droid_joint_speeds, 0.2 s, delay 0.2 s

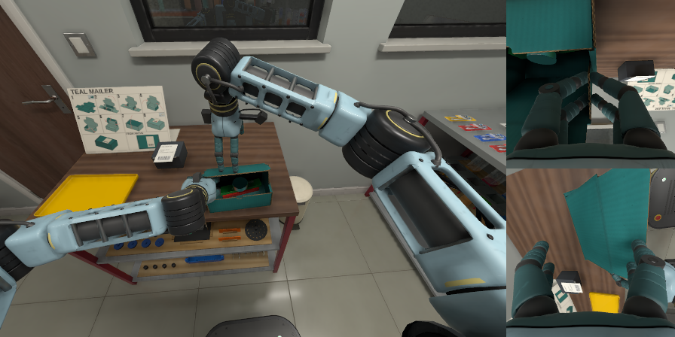R joints 94 7 -75 75 -102 103 76, 525 12 975, 20 -4 -98, -96 18 -20, 112, tips 19 -66 131, 19 65 132, -19 65 131, -19 -66 131. L joints 65 43 -83 131 -164 89 171, 497 99 868, 80 -1 -60, 4 100 4, 0, tips 19 5 130, 19 -8 130, -19 -6 130, -19 7 130. Torso joints 591. Base. Head -6 46. Camera 134 -7 1293, 69 -7 -72, -10 -100 0

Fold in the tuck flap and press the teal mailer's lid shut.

[0.00, 0.00, 0.00, 0.01, 0.00, 0.00, 0.00, 0.00, 0.000, 0.000, 0.000, 0.000, 0.000, 0.000, 0.000, 0.000, 0.000, 0.000, 0.000, 0.000, 0.00, 0.00, 0.00, 0.00, 0.00, 0.00, 0.00, 0.75, 0.000, 0.090, 0.002, 0.000, -0.080, 0.002, 0.000, -0.084, 0.002, 0.000, 0.080, 0.002, 0.000, 0.000, 0.000, 0.00, 0.00, 0.00]
